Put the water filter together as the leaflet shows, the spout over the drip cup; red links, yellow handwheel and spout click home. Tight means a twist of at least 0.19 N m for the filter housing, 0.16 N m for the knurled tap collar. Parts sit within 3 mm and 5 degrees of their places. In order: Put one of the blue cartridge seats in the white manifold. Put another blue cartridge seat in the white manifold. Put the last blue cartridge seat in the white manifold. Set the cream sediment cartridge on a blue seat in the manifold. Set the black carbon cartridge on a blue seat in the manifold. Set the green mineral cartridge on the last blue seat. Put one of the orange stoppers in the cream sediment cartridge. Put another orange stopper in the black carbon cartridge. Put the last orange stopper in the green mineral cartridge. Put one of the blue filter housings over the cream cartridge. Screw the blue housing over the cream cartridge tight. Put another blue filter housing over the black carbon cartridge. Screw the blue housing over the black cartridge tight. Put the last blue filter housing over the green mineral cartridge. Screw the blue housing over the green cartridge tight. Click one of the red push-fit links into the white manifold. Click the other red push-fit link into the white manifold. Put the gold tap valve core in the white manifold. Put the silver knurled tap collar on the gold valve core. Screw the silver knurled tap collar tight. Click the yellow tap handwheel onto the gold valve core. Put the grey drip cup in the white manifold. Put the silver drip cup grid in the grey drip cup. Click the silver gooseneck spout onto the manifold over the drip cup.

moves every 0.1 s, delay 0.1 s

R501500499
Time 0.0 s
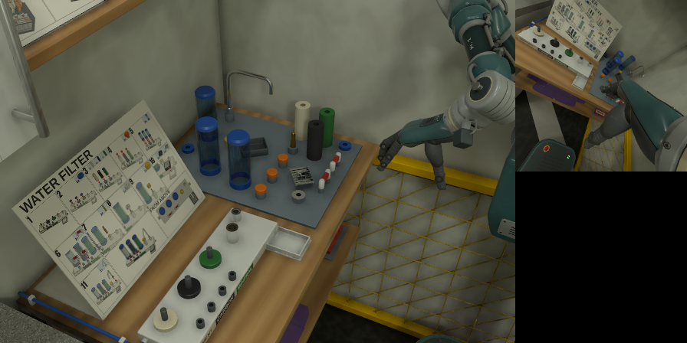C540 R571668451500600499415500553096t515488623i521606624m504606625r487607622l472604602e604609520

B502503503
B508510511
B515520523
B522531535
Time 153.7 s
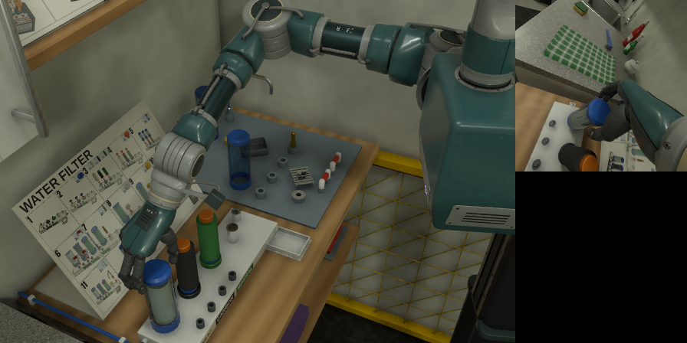C540 R450693414500600500443501418067t515506624i524588625m506588625r490540566l479539559e505615498

R501500499500471500500e502541498
R501500499500467500500e502546491
R501500499500460500500
R501501499500453501500
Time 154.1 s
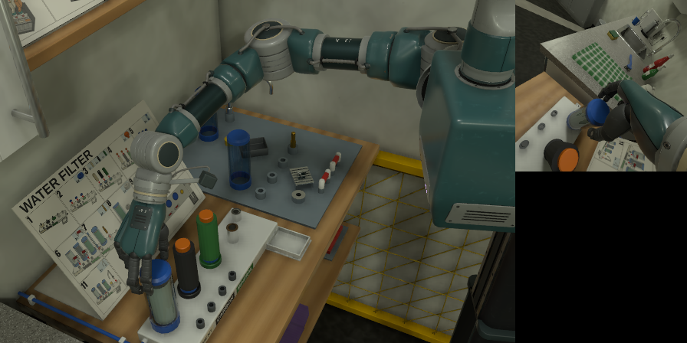C540 R450693414500600500485500401067t515506624i524588625m506588625r490540566l479539559e505631494

R501500498500449501500
R502500498500447501500
R501499498501446500500
R502500498501452500500e488489428
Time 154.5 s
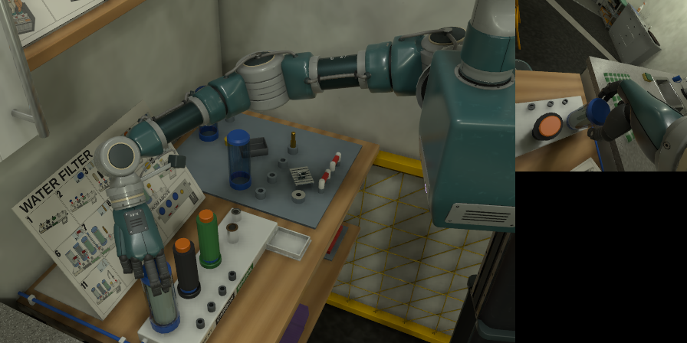C540 R450694414500600499547499412067t515506624i524588625m506588625r490540566l479539559e501634480

R502499498501472501500
R501498500502490501500
hold
hold
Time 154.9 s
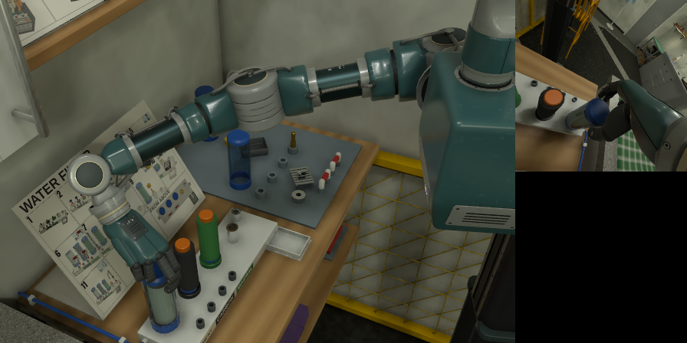C540 R450694413501600500581499441067t515506624i524588625m506588625r490540566l479539559e498631461

R501499501500501501500t500504500i500496500m500496500
R501499501500502501500t500505500i500495500m500495500
R502499501500503500500t500505500i500495500m500495500
R502500500501503500500t500505500i500495500m500495500
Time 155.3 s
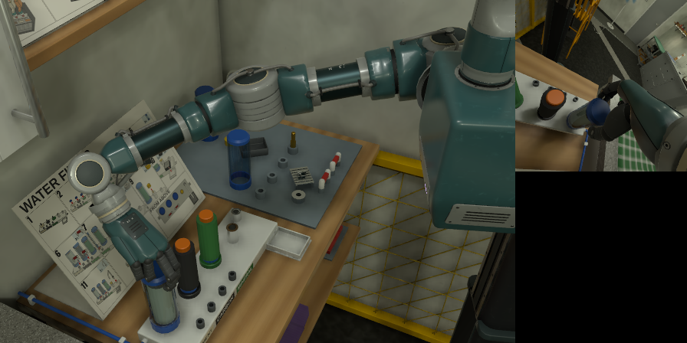C540 R450694414500600500580500440061t515508624i524585625m506585625r490540566l479539559e498631463

R502500499500503500500t500504500i500495500m500495500
R502500499500504500500t500504500i500499500m501500500
R501499500500507500500t500501500m500499500
R501500500500513500500t501508500i499496500m500496499r500500499l500500499
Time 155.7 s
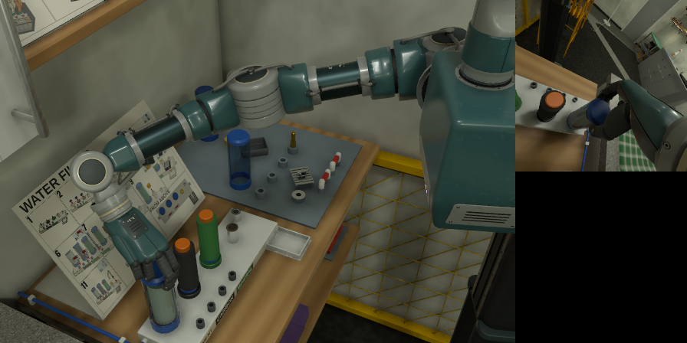C540 R450694414500600500576500435054t515512624i524581625m506582626r490540566l479539559e498632466

R501500500500528500500t501515498i499491499m499491498r500500497l500500497e506504537
R501500500500544500500t501520497i499489499m500490498l501500497
R501499501500552500500r500500497e515500559
R501499500499553500500t501520497i499488499m500489498r500500497l501501498
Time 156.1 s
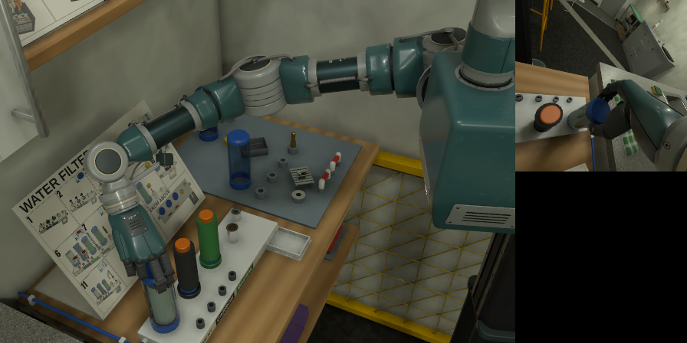C540 R450694414500600501539500408051t515515624i524581625m506581625r490540563l479539556e502633485

R501499499499548500500l501501498e513487540
R501499499499542500500r500500497l500500498
R501499499500538500500r500500497l500500498e504473518
R501499500501535501500
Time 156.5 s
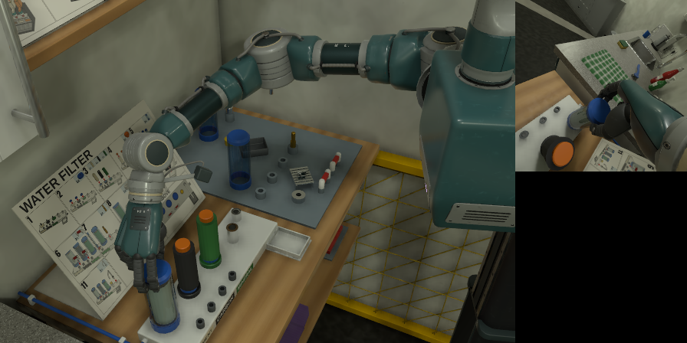C540 R450694414501600500474500404051t514515624i525580626m506580625r490540560l479540554e506625498

R501499500500533500500r500501497l500501498e501481506
R501499499500532500500e502496504
R501499500500534500500
R501499499501535500500
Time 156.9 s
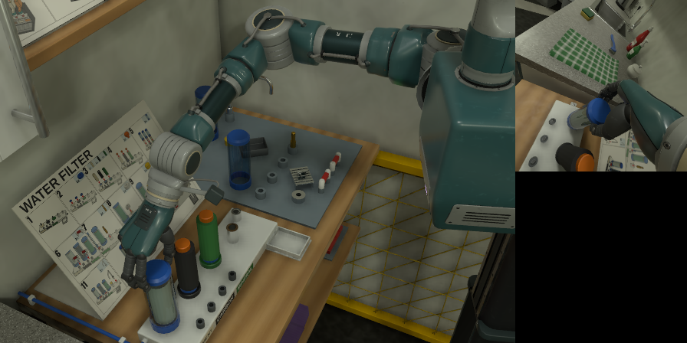C540 R450694414500600500432500426051t514515624i525580626m506580625r490541557l478541552e506621500

R501499499501537500500t502520496i498488498r500501499l500501499
R501499499500542500500
R501499499500549500500e490512475
R501499499501553500500r499502499
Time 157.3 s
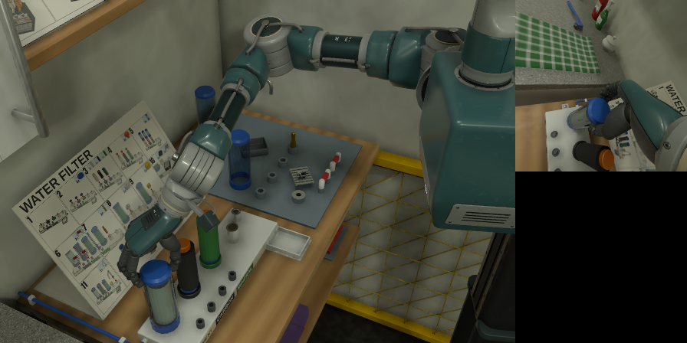C540 R450694414500600499403500475051t515515624i525580625m506580625r490541556l478542551e504625494

R501499499501554500500
R501499499501553500500e488512455
R501499499501553500500
R501499499501553500500
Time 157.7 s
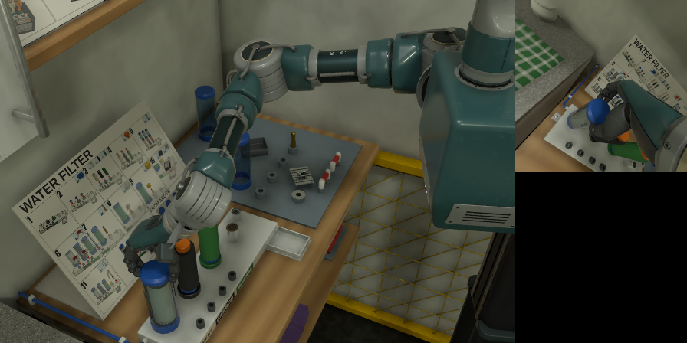C540 R450694414500600499409500541051t515514624i524580625m506579625r490543556l478542551e501630482

R501499500500554500500e497513454
R501499500500554500500
R501500500501553499500e501504454
R502500500501553499500e501494455
